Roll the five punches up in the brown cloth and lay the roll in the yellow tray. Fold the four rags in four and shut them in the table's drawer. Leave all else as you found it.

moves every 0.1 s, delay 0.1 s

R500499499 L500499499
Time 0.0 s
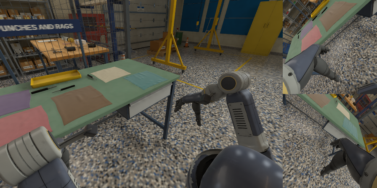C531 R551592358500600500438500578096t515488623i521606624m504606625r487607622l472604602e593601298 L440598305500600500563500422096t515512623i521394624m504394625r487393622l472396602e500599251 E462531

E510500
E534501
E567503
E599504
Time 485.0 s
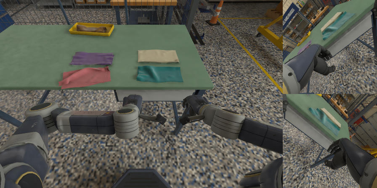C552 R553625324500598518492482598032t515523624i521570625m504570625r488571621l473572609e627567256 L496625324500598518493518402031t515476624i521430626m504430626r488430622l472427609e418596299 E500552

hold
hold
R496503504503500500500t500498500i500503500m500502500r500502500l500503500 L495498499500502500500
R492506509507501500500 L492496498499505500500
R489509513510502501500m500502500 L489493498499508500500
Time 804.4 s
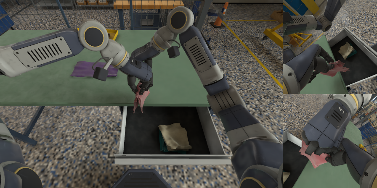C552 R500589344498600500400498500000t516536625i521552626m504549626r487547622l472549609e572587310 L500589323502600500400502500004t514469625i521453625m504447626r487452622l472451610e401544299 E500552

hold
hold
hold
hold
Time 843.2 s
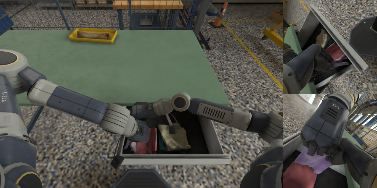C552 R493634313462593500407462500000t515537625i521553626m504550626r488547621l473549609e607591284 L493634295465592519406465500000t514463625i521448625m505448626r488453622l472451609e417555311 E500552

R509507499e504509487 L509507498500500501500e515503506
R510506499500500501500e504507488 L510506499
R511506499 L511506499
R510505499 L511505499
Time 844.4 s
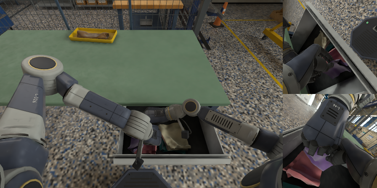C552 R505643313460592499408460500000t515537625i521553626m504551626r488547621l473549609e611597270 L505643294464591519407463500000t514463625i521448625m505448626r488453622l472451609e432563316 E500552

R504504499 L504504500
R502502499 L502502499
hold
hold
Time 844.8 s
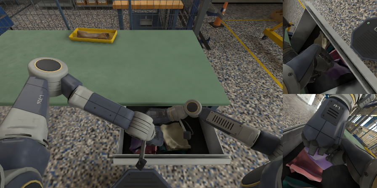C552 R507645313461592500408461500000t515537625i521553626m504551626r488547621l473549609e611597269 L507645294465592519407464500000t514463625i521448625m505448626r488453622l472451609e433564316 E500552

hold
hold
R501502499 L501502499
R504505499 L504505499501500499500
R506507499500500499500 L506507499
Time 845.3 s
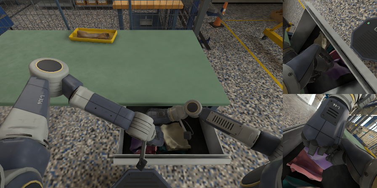C552 R508646313461592499408461500000t515537625i521553626m504551626r488547621l473549609e611598268 L508646294465592519406465500000t514463625i521448625m505448626r488453622l472451609e434565316 E500552

R507508499e501498499 L507508500500500499500e507504501
R507509499500500498500e502498498 L508509500e507504501
R508509500e501501496 L508509499500500498500e506507500
R508509499 L508509498
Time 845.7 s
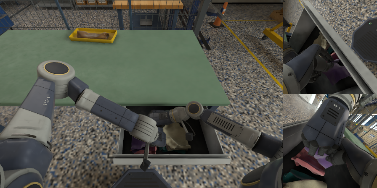C552 R512650313463593499407463500000t515537625i521553626m504551626r488547621l473549609e612598267 L512650294467592519406466500000t514463625i521448625m505448626r488453622l472451609e437568316 E500552

R508509499501500498500 L507510499500500498500
R508510499 L507510499
R508510500500500498500 L507510500500500498500
R507510500500500498500 L508510499
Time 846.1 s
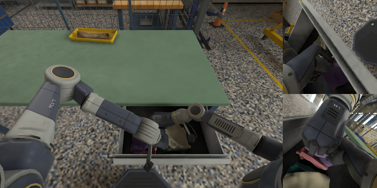C552 R515654313465594500406465500000t515537625i521553626m504551626r488547621l473549609e612599265 L515654295469593519405468500000t514463625i521448625m505448626r488453622l472451609e439572316 E500552

R506510499500500498500 L507510499501500498500
R506510499500500498500 L506510499501500498500
R506509499 L506509500500500498500
R505508499 L505508500
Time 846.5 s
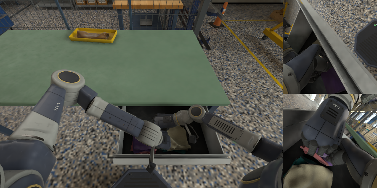C552 R519659313467594500406467500000t515537625i521553626m504551626r488547621l473549609e612600263 L519659295471594519404471500000t514463625i521448625m505448626r488453622l472451609e441576315 E500552

R504506499 L503506499
L501503499
hold
R499500500
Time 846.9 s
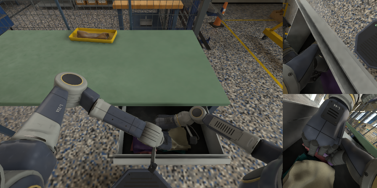C552 R520661313467594500406467500000t515537625i521553626m504551626r488547621l473549609e611601262 L520661295471594519404471500000t514463625i521448625m505448626r488453622l472451609e442577315 E500552

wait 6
Rt501512496i499494498m501498498r499502501l499502501 Lt502490497i500504499m500502499r500498500l500498500
Rt500503498i500503500m500506499r499508501l498509501 L499500499t502498498i500496500m499495499r499490501l499492501
Rt500493499i500506498m500514500r499520502l499515501 Lt501507500i500487501m499489500r500485500l499482501
Rt500488499i500514500m500511499r500515500l500516500 Lt501511500i500484501m500485500r500485500l500479500
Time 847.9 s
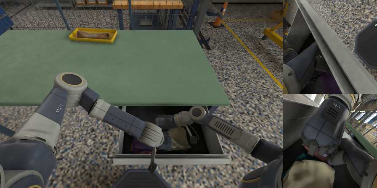C552 R520661313467595500405467500004t515537624i521555626m504557625r487555622l471557610e611601262 L519661295471594519404471500004t515463624i521444626m504444625r487445622l471443610e442577315 E500552

Rt500488500i500515500m500512500r501508499 Lt500512501i500487500m500488500l501486499
Ri500509500m500506500r501506499l501507499 Lt500506500i500494499m500494500r500492500
Rt500498500 Li500499499
Rr500504500
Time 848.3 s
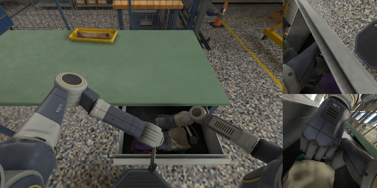C552 R520661313467595500405467500027t515526624i521568625m504567625r488566622l472569609e611601262 L519661295471594519404471500027t515474624i521432626m504432625r487434622l472429609e442577315 E500552

hold
hold
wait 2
R501494499e503494503 L501494499
R503488499 L502489499
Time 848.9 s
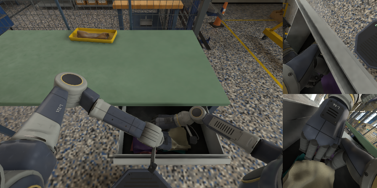C552 R520659313467595500405467500027t515526624i521568625m504568625r488568622l472570609e612600263 L520659294471594519404471500027t515474624i521432625m504432625r487432622l472429609e442577315 E500552

R503483499500500499500 L502485499
R502479500500500497500 L502482499500500498500e498488503
R500475501500500495500 L499478499499500496500
R498473501500500493500 L496476500498500494500
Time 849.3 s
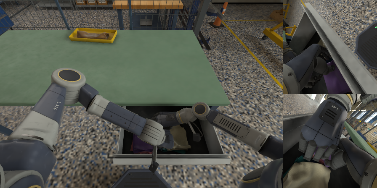C552 R521651313471596500404471500027t515526624i521568625m504568625r488568622l472570609e615593265 L520652294474595518404474500027t515474624i521432625m504432625r487432622l472429609e440572316 E500552

R497472501500500492500e507470522 L494475499498499493500
R497472501500500492500e506468522 L493475499498499493500
R502473500501500493500e505471515 L493475499498500493500
R508475498502500494500e507474505 L491476499498500494500
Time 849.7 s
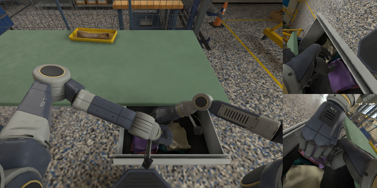C552 R522639314483598500402483500027t515526624i521568625m504568625r488568622l472570609e618580273 L519642294484598515401484500027t515474624i521432625m504432625r487432622l472429609e430568315 E500552

R515478496503500496500e509478494 L488478498499500495500
R520482495503500497500e510485485 L485480497500500496500
R522484495503500497500e510486482 L482482498501500497500
R522484494503500497500 L481483498501500497500
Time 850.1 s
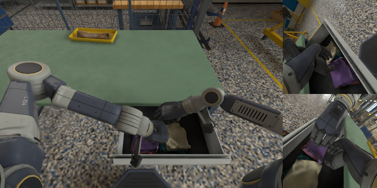C552 R531630312489599505401489499027t515526624i521568625m504568625r488568622l472570609e623572268 L511632294491598515400491500027t515474624i521432625m504432625r487432622l472429609e419563312 E500552

R522484494503500497500 L480483498501500497500
R522485495503500497500 L480483498500500497500
R522485495503500497500 L480484498500500498500
R522485495503500497500 L480484498501500498500e474483482
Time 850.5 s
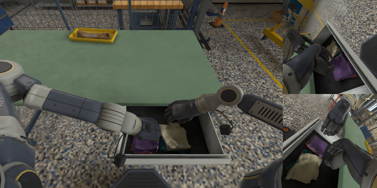C552 R540624311492599510400492499027t515526624i521568625m504568625r488568622l472570609e626567258 L504625293495599516400495500027t515474624i521432625m504432625r487432622l472429609e406558306 E500552

R522485494503500497500e505488477 L481484499501500497500e475480480
R522485494503500497500e504486478 L481484498501500497500e475481478
R520486495503501498500 L483485498501500498500e478484479
R517488496503500498500 L485487498500500498500
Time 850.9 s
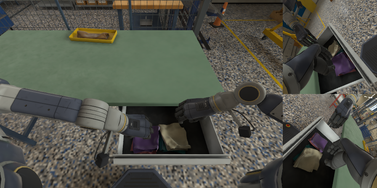C552 R551617309496599515400496499027t515526624i521568625m504568625r488568622l472570609e628562247 L496618293500598517400500500027t515474624i521432625m504432625r487432622l472429609e396550296 E500552

R514490497502500498500 L487489499500500498500
R511493497501500498500 L490492499
R506496498501500499500 L494496499500500499500
hold
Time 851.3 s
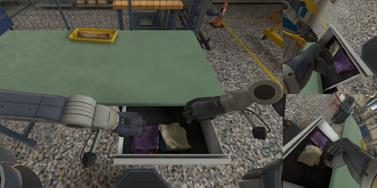C552 R555615308498598517400498499027t515526624i521568625m504568625r488568622l472570609e628561242 L492615293502598518400502500027t515474624i521432625m504432625r487432622l472429609e390546289 E500552

L500500499
R499499499
B499500500
B493501500
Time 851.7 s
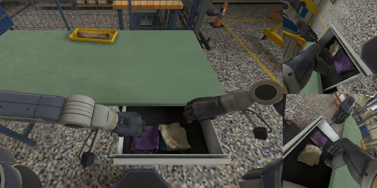C552 R555615308498598517400498499027t515526624i521568625m504568625r488568622l472570609e628561242 L492615293502598517400502500027t515474624i521432625m504432625r487432622l472429609e390547289 E500552

B482503500
B468504500
B457505500
B448507501
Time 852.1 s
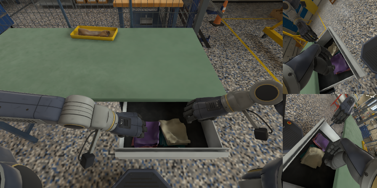C552 R555615307498598517400498499027t515526624i521568625m504568625r488568622l472570609e628561240 L492615292502598517400502500027t515474624i521432625m504432625r487432622l472429609e390546288 E500552

B442508501
B438508500
B439508500
B442508501
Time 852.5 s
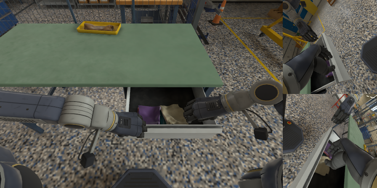C552 R555615308498598518400498499027t515526624i521568625m504568625r488568622l472570609e628561242 L492615293502598518400502500027t515474624i521432625m504432625r487432622l472429609e390547290 E500552

B448507501
B456506500
B467504500
B480503500
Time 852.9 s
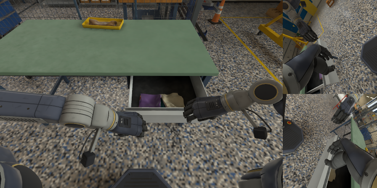C551 R555614309498598518400498499027t515526624i521568625m504568625r488568622l472570609e629561244 L493615294502598518400502500027t515474624i521432625m504432625r487432622l472429609e390547291 E500552

hold
hold
hold
hold
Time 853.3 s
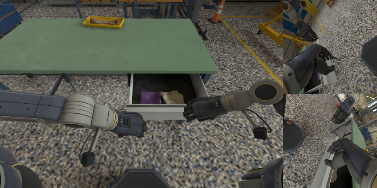C552 R555615308498598517400498499027t515526624i521568625m504568625r488568622l472570609e628561241 L492615293502598517400502500027t515474624i521432625m504432625r487432622l472429609e390547289 E500552

hold
hold
hold
hold
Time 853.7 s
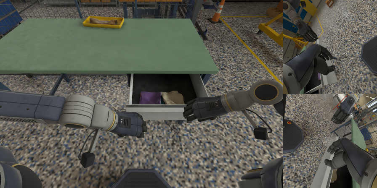C552 R555615308498598518400498499027t515526624i521568625m504568625r488568622l472570609e628561242 L492615293502598518400502500027t515474624i521432625m504432625r487432622l472429609e390547290 E500552

hold
hold
Re500503500
Re498519500
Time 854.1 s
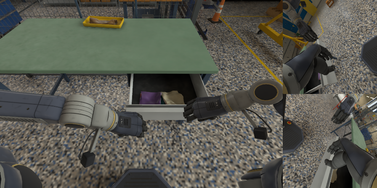C552 R555615308498598518400498499027t515526624i521568625m504568625r488568622l472570609e628561242 L492615293502598517400502500027t515474624i521432625m504432625r487432622l472429609e390547289 E500552

Re496537498
Re492544500
Re490543501
Re487542504
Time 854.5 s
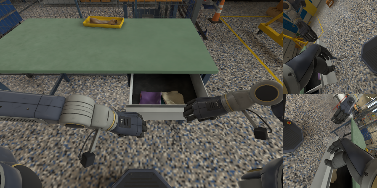C552 R555615308498598518400498499027t515526624i521568625m504568625r488568622l472570609e625579241 L492615293502598517400502500027t515474624i521432625m504432625r487432622l472429609e390547289 E500552

Re484541506
Re482539507
Re480538508
Re477536509
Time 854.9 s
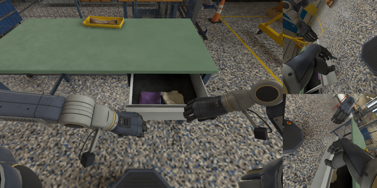C552 R555615308498598518400498499027t515526624i521568625m504568625r488568622l472570609e617596243 L492615293502598517400502500027t515474624i521432625m504432625r487432622l472429609e390546289 E500552

Re475533511
Re474531512
Re474528513
Re473525513
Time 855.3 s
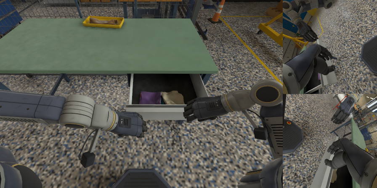C552 R555615308498598518400498499027t515526624i521568625m504568625r488568622l472570609e606610248 L492615293502598517400502500027t515474624i521432625m504432625r487432622l472429609e390546289 E500552

Re472522513
Rt500501500i500499500m500498500r500498500l500498500e473519513
R498504499502501500500t500505500i500496500m500495500r500495500l500495500e475518504
R497510500505503501500m500495500r500495500
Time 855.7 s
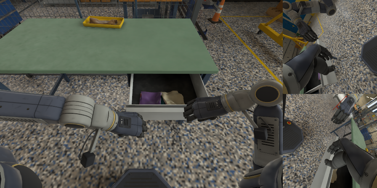C552 R554616308498598520400498500022t515528624i521565625m504564625r488565622l472567609e594620251 L492615293502598517400502500027t515474624i521432625m504432625r487432622l472429609e390547289 E500552

R496515501508505503500i500496500m500495500r500495500l500495500
R494519501511506504500t500503500i500496500m500495500r500495500l500495500
R493521501512506504500t500503500i500496500m500495500r500495500l500495500
R493521502512506504500t500503500i500496500m500495500r500495500l500495500
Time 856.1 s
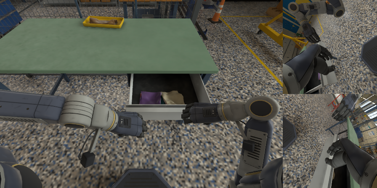C552 R552623310495594533401492507013t515532624i521561625m504559625r488560622l472561609e574629241 L492615293502598517400502500027t515474624i521432625m504432625r487432622l472429609e390546289 E500552

R494520504512507504500t500504500i500496500m500495500r500495500l500495500
R494519504512506503500t500504500i500495500m500495500r500495500l501495500
R493519502511506503500t500504500i500495500m500494500r500495500l501495500
R492521501511506504500t500504500i500495500r500496500
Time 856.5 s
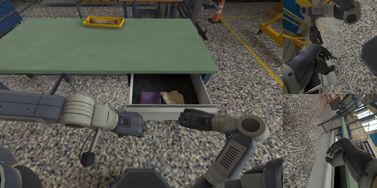C552 R550633312493585552403482516002t515537624i521555625m504552626r488553622l473554609e534629242 L493615293502598517400502500027t515474624i521432625m504432625r487432622l472429609e390546289 E500552

R492524502512507504500t500504500i500495500
R492527502513507504500t500504500i500496500l500499500e447472503
R492529503514507504500t500504500e460475501
R492532505514508504500t500503499i500497499m500499499e475483492
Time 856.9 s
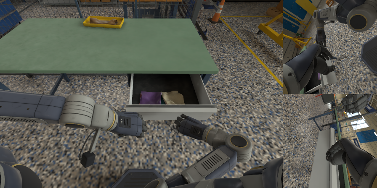C552 R546645315494572569407472522000t515540625i521552626m504550626r488551622l473553609e510618244 L493615293502598517400502500027t515474624i521432625m504432625r487432622l472429609e390547289 E500552

R492534505513508504500t501513495i499492497m501497498e487490485
R493535505513507505500t502523490i498486494m501494497e496495484
R494536506513507504500t501514495i499491497m500497499e501499489
R496531511510506503500t501503499i500496499m499500500e506504491
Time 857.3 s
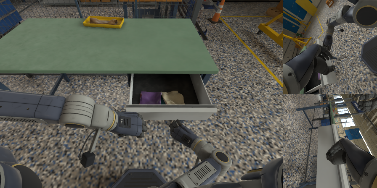C552 R543659318497559581411462525000t514544623i519552626m504549625r488551622l473553609e507615238 L493615293502598517400502500027t515474624i521432625m504432625r487432622l472429609e390547289 E500552

R497523517507505503500t501500500i502497499e509507495
R498513519504503502500
R499505519502501500500m501500500
R500500513
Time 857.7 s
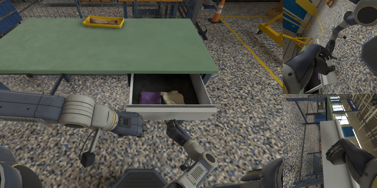C552 R542665326500553585413458526000t515542624i522551626m504549625r488551622l473553609e511618237 L493615293502598517400502500027t515474624i521432625m504432625r487432622l472429609e390547289 E500552

R500499505
R500499500t500502499
hold
hold
R500499501
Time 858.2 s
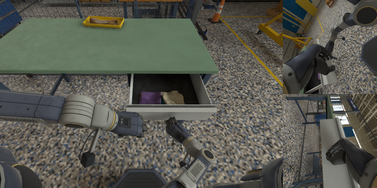C552 R542665327500553585413458526000t515541624i522551626m504550625r488551622l473553609e512619237 L493615293502598517400502500027t515474624i521432625m504432625r487432622l472429609e390547289 E500552

R500499504
R501500506
R501500507
R501499508
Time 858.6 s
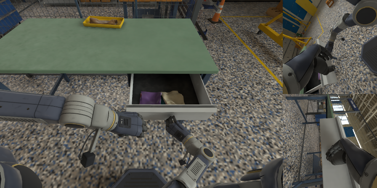C552 R542665330500553585413458526000t515541624i522551626m504550625r488551622l473553609e513620238 L493615293502598517400502500027t515474624i521432625m504432625r487432622l472429609e390547289 E500552

R501499508
R501500509
R502500509
R502500506
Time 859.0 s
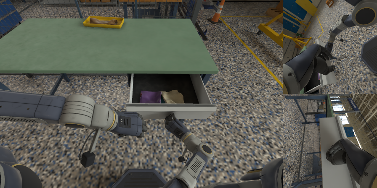C552 R542665333500553585413458526000t515541624i522551626m504550625r488548620l473553609e515621238 L493615293502598518400502500027t515474624i521432625m504432625r487432622l472429609e390547290 E500552

R502500503
Rt501503500i499497499
hold
hold
R502500503
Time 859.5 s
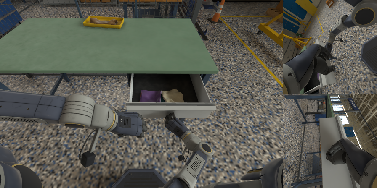C552 R542665334500553585413458526000t515542624i521552626m504550625r488548620l473553609e515621238 L493615293502598517400502500027t515474624i521432625m504432625r487432622l472429609e390547290 E500552

R502500507
R502500512e512507497
R502500515e516508496
R502500517t500502499r499503502
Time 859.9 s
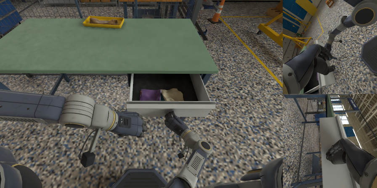C552 R542665338500553585413458526000t515542624i521552626m504550625r488548620l473553609e519623237 L493615293502598517400502500027t515474624i521432625m504432625r487432622l472429609e390547290 E500552

R501500519
R502500521
R502500522i500497499
R502499522
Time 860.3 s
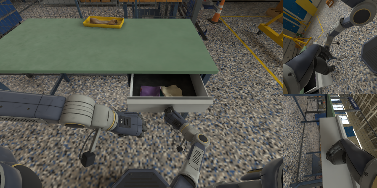C552 R542665348500553585413458526000t515541624i521552626m504550625r488547620l473553609e526626238 L493615293502598517400502500027t515474624i521432625m504432625r487432622l472429609e390547290 E500552

R502499522e532511500
R502499522e538511499
R502499522
R502499522
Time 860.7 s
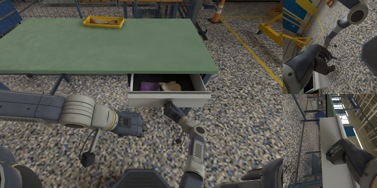C552 R542665358500553585413458526000t515541624i521551626m504550625r488546619l473553609e540631239 L493615293502598517400502500027t515474624i521432625m504432625r487432622l472429609e390547290 E500552

R502500521
R502501519
R502501519t501503499i499496499
R501500521
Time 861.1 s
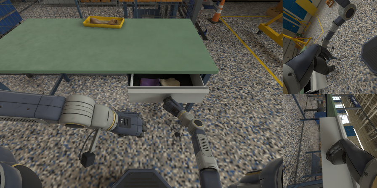C552 R542665365500553585413458526000t515542624i521552626m504550625r488546619l473553609e565631242 L492615293502598518400502500027t515474624i521432625m504432625r487432622l472429609e390547290 E500552

R501499522
R501499522i500497499
R501499522
R501499522t500503499
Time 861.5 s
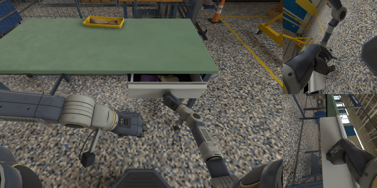C552 R542665376500553585413458526000t515541624i521550626m504550625r488546619l473553609e574629252 L492615293502598517400502500027t515474624i521432625m504432625r487432622l472429609e390547290 E500552

R501499522
R501499522
R501499521t501503499
R501499519i500499499
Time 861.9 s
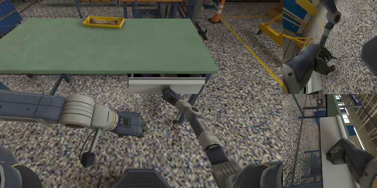C552 R542665385500553585413458526000t515541624i521550626m504550625r488546619l473553609e576626262 L492615293502598517400502500027t515474624i521432625m504432625r487432622l472429609e390547289 E500552

R501499516
R501499514
R501499512
R501499508t500503499e495499509
